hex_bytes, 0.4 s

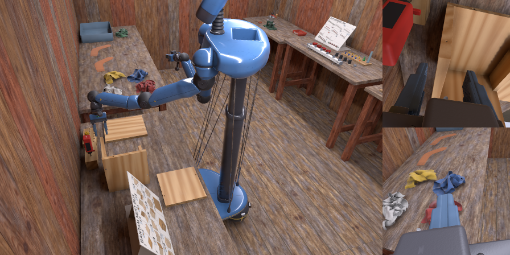R -174 884 2125, -60 27 76, 78 0 62, 0. L -528 1061 1361, 12 92 -37, 95 0 32, 50. Base. Camera 1300, 1 60 80, 100 -2 0

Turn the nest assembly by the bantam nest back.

800800800800800800FFF7D77DD8E27F67F57F9774800800800
